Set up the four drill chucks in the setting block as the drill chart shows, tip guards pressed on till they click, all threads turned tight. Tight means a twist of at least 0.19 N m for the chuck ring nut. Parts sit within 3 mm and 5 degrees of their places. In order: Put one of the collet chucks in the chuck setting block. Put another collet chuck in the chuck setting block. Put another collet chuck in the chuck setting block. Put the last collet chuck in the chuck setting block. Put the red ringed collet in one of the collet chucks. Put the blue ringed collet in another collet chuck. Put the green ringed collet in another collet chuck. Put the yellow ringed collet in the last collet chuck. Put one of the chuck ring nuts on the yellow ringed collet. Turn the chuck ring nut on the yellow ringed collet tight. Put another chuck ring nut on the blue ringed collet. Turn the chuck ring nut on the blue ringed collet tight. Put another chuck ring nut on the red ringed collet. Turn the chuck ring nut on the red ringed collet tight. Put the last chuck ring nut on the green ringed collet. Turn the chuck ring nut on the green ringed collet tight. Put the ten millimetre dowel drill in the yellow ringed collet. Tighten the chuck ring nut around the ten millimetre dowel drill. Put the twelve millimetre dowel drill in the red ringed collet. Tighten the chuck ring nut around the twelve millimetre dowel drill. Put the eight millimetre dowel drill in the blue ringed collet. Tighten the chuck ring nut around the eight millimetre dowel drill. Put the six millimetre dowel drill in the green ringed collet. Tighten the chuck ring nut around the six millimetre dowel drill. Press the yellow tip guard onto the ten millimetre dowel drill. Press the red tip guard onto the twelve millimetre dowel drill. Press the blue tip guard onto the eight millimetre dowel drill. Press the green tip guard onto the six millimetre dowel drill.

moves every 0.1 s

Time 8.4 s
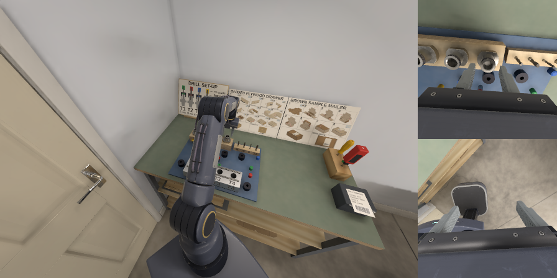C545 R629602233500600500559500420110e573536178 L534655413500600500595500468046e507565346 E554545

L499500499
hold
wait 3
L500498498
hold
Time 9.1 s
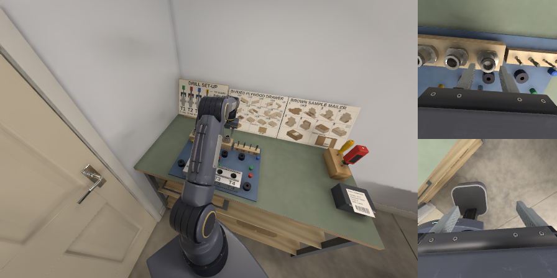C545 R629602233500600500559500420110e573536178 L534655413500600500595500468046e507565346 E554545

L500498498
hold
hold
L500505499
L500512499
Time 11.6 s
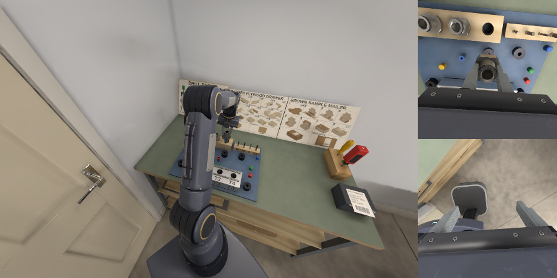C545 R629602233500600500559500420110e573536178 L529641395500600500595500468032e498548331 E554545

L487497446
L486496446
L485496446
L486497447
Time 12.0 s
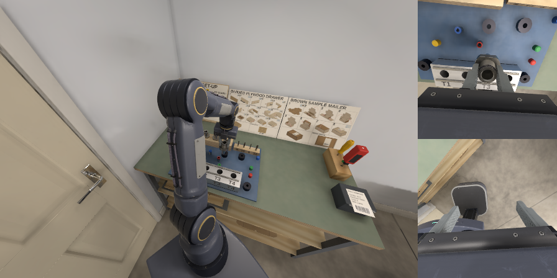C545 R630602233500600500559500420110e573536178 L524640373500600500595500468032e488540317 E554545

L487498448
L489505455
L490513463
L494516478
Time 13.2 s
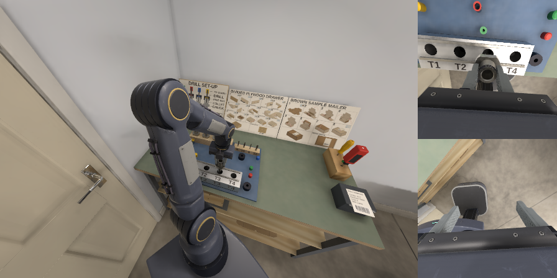C545 R630602233500600500559500420110e574537179 L519649352500600500595500468032e481537309 E554545

L500517499
L499521499
L499520499
L499514499
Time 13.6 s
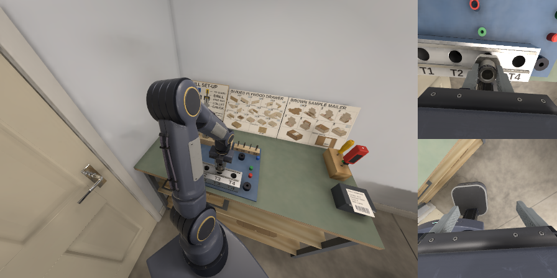C545 R630602233500600500559500420110e574537178 L519658352500600500595500468032e486539315 E554545

L500508499
L499503499
hold
L499498499
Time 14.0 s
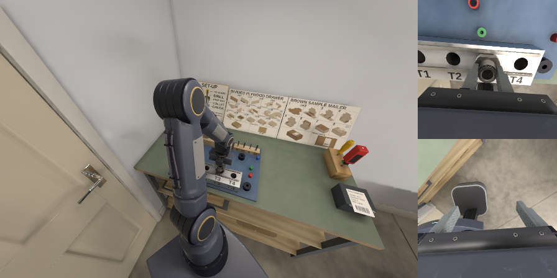C545 R630602233500600500559500420110e574536178 L519661352500600500595500468032e488539317 E554545

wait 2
L500499499
L500500500500499500500
L500501500
L499502499
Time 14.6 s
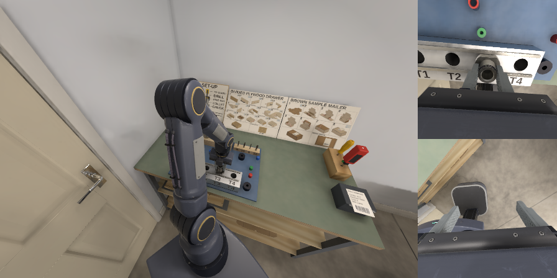C545 R630602233500600500559500420110e574537178 L519661352500600500595500468032e488540317 E554545

L499503499
L499503499
L499504499
L499505499
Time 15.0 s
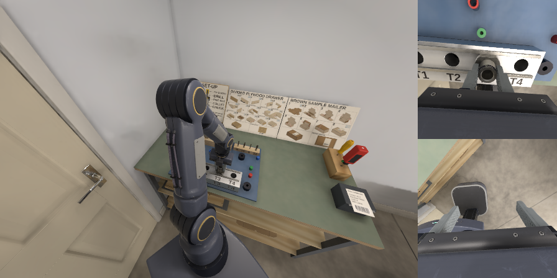C545 R630602233500600500560500420110e574537179 L519662353500600500595500468032e489540318 E554545

hold
hold
L499500499
L499495499
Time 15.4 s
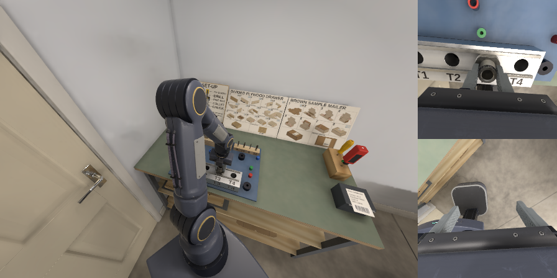C545 R630602233500600500559500420110e574537179 L519662353500600501595500468032e489540318 E554545

L499491499
L499489499
L499494499
L500499499
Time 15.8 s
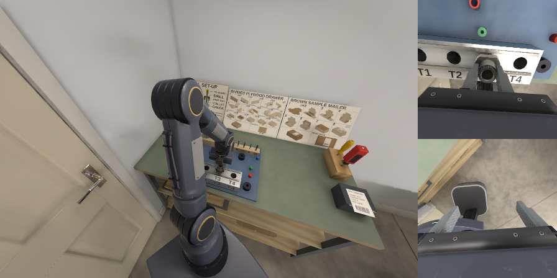C545 R630602233500600500559500420110e574537179 L519660352500600500595500468032e487539316 E554545

L500501500
L500500500
L499499499
hold
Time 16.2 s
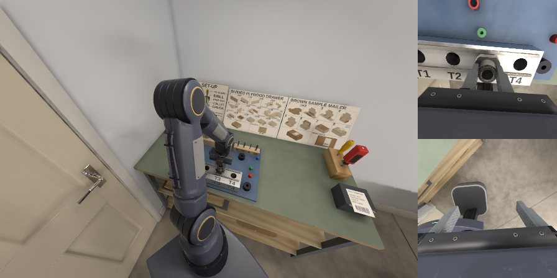C545 R630602233500600500559500420110e574537178 L519661352500600500595500468032e488539317 E554545

hold
hold
L499499499
L499500499
L499502499
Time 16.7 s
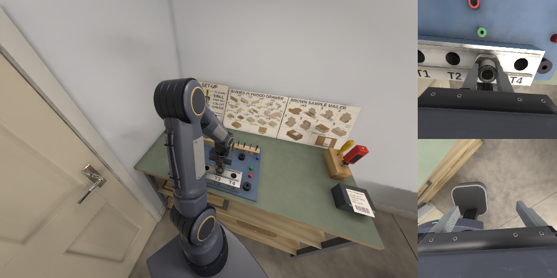C545 R630602233500600500559500420110e574537178 L519661352500600500595500468032e488540317 E554545

L499502499
L499503499
L500502499
L500502499
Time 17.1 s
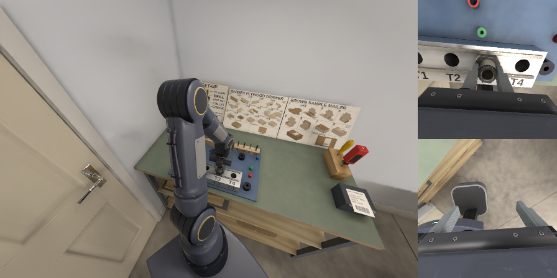C545 R630602233500600500559500420110e574537178 L519663352500600499595500468032e489540318 E554545

L500501499
L499500499
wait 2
L499500500501501500514
hold
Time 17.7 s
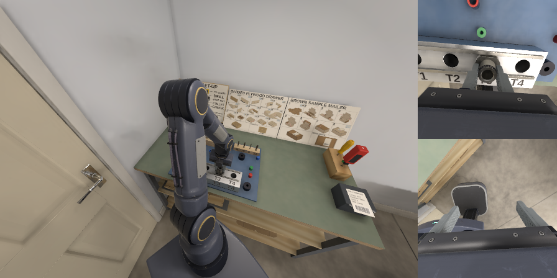C545 R630602233500600500559500420110e574537179 L519664352500600500595500468032e489540319 E554545

L499500500500500500500
hold
hold
hold
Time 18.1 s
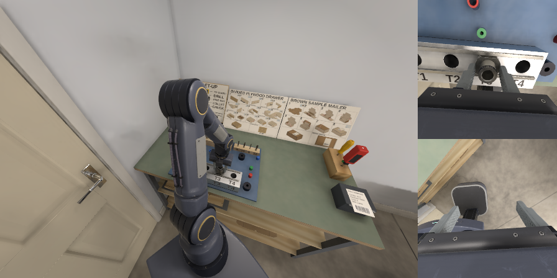C545 R630602233500600500559500420110e574537179 L519664352500600500595500468046e490540319 E554545

L499492499
L500479499
L499465501
L497456505
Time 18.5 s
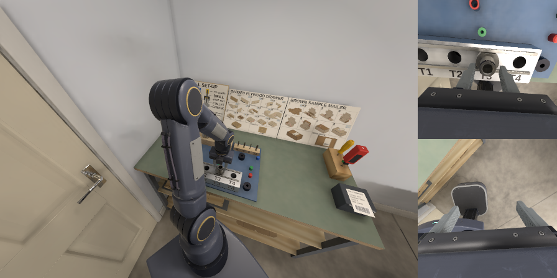C545 R630602233500600500559500420110e574537178 L519656352500600500595500468046e485538314 E554545

L495456517
L491466531
L488481543
L485494549
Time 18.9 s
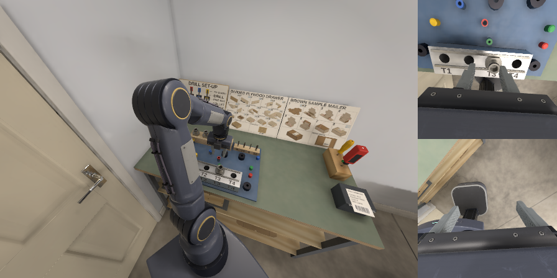C545 R630602233500600500559500420110e574537179 L516642362500600500595500468046e481537311 E554545

L484501551
L484503551
L485503550
L485503550
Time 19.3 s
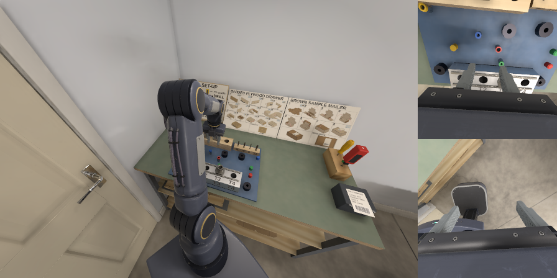C545 R630602233500600500559500420110e574537178 L509643385500600499595500468046e489543323 E554545

L485503550
L485504551
L485504550
L485503550
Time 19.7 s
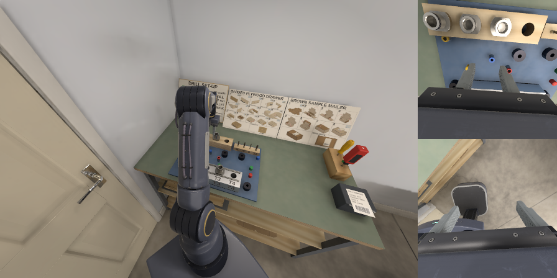C545 R630602233500600500559500420110e574536178 L503645407500600499595500468046e493553337 E554545

L486506546
L488514540
L491518528
L496518513
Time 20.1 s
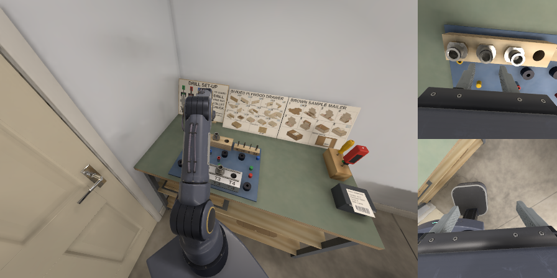C545 R630602233500600500559500420110e574536178 L499650423500600499595500468046e495567349 E554545

L499513503
L500507499
hold
hold
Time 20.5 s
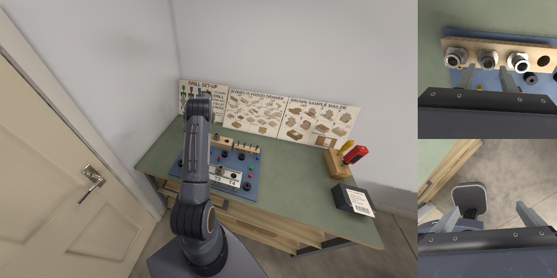C545 R630602233500600500559500420110e573536178 L498654424500600499595500468046e495570351 E554545

L500499499
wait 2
L500506499
L501514499
L501521499
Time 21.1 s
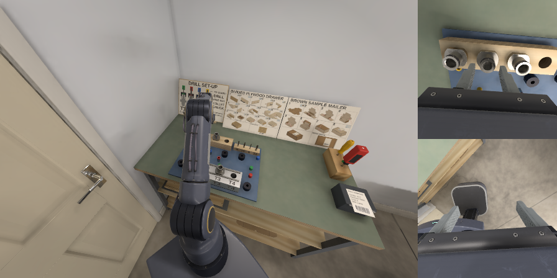C545 R630602233500600500559500420110e574536178 L499657425500600500595500468046e495571352 E554545

L500521499500500500460
L499517498500500500460
L499509499501500500460
L500503499501500500464
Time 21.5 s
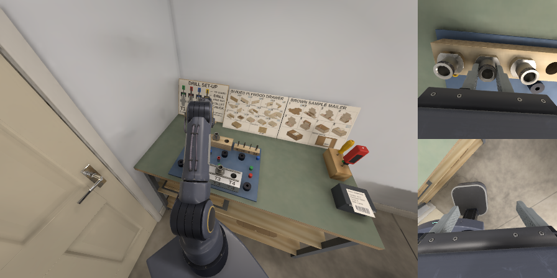C545 R630602233500600500559500420110e574536178 L499664425500600500595500468032e495573353 E554545

hold
hold
hold
hold
L500488499
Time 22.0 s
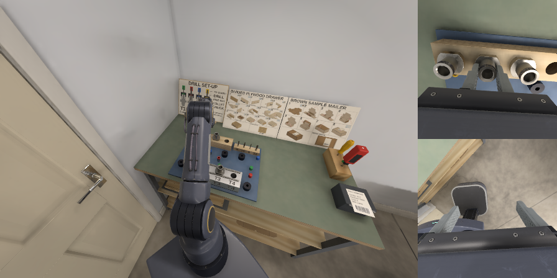C545 R630602233500600500559500420110e574537178 L499664425500600500595500468032e495574353 E554545

L500473499
L499454498
L498447493
L494452479
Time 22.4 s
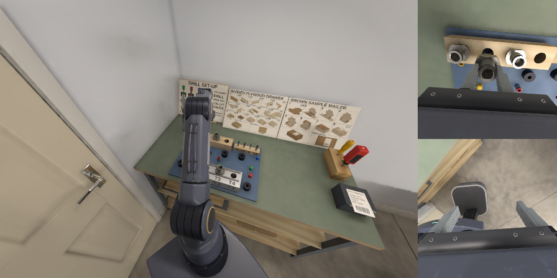C545 R630602233500600500560500420110e573536178 L498649424500600500595500468032e494567349 E554545

L491466465
L487481454
L486490449
L485495446
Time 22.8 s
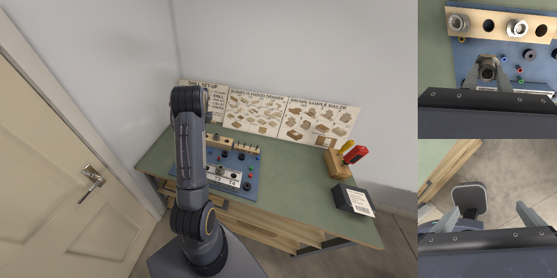C545 R630602233500600500559500420110e574536178 L494641407500600501595501468032e489551334 E554545

L485496446
L486496446
L485495446
L485495446
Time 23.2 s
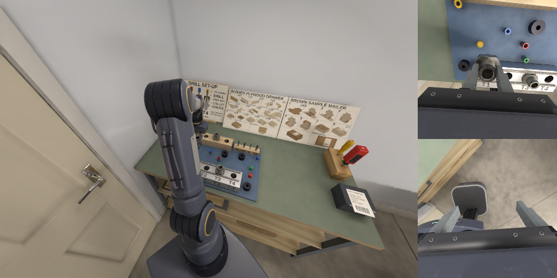C545 R630602233500600500559500420110e574537178 L487640382500600501595501468032e482541318 E554545

L486497448
L488505454
L490513463
L493516478
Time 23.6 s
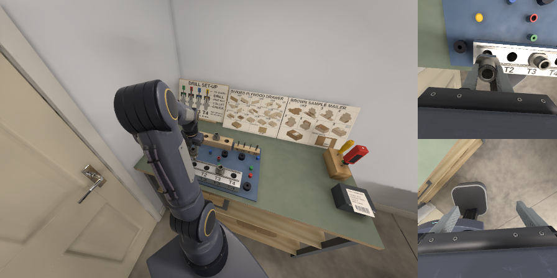C545 R630602233500600500559500420110e574537179 L482644365500600500595500468032e475536304 E554545

L497514491
L499510498
L500505499
hold
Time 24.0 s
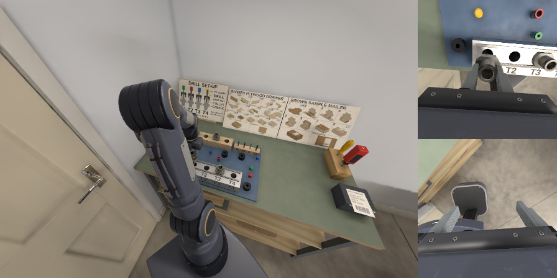C545 R630602233500600500559500420110e574537178 L482648364500600500595500468032e476537306 E554545

hold
L499498499
hold
L499499499
L500504499
L500510499
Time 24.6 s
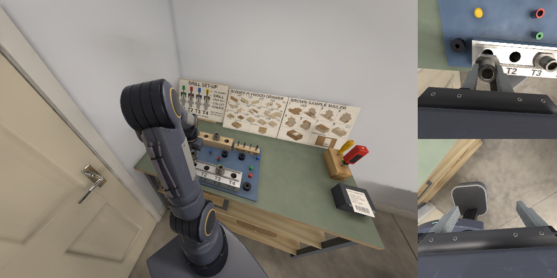C545 R630602233500600500559500420110e574537179 L482650364500600500595500468032e476537307 E554545

L499516500
L499520500
L499519499
L499515498
